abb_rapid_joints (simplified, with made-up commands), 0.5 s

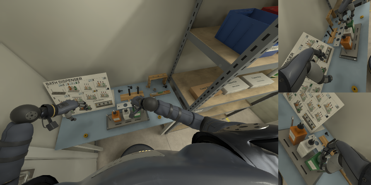R joints 17 31 -52 125 11 -78 38, 405 -68 141, 0 0 -100, 92 40 0, 27, tips 15 25 124, 24 68 125, 7 67 125, -10 40 66, -21 39 59. L joints -4 44 5 125 63 -79 -21, 411 273 216, 0 0 -100, -71 71 0, 62, tips 15 -8 125, 24 -85 125, 6 -85 125, -10 -40 66, -21 -39 60. Torso joints 898. Base. Camera 121 -19 738, 56 -13 -82, -23 -97 0
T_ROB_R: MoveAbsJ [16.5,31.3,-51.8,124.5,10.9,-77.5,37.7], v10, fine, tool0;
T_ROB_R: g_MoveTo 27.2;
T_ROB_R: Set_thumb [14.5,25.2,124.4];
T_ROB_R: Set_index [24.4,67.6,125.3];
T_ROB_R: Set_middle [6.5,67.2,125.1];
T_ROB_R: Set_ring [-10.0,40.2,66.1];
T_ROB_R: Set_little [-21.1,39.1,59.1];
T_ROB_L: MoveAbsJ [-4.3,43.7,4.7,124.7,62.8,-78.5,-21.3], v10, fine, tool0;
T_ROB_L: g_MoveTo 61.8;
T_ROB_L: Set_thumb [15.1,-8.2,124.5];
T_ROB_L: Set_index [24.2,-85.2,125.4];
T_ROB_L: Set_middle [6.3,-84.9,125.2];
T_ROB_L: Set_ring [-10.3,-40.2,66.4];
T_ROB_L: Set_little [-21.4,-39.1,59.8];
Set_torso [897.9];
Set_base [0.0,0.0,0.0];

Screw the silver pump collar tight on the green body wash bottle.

T_ROB_R: MoveAbsJ [16.1,31.1,-51.5,124.6,10.5,-77.5,38.3], v10, fine, tool0;
T_ROB_R: g_MoveTo 8.1;
T_ROB_R: Set_thumb [17.5,51.0,115.3];
T_ROB_R: Set_index [21.9,55.2,121.3];
T_ROB_R: Set_middle [5.6,57.1,120.9];
T_ROB_R: Set_ring [-10.0,40.3,63.3];
T_ROB_R: Set_little [-20.7,39.6,56.4];
T_ROB_L: MoveAbsJ [-4.3,43.7,4.6,124.7,62.7,-78.6,-21.2], v10, fine, tool0;
T_ROB_L: g_MoveTo 61.5;
T_ROB_L: Set_thumb [15.0,-8.5,124.5];
T_ROB_L: Set_index [24.2,-86.0,125.4];
T_ROB_L: Set_middle [6.3,-84.8,125.2];
T_ROB_L: Set_ring [-10.4,-40.3,65.8];
T_ROB_L: Set_little [-21.1,-39.1,60.0];
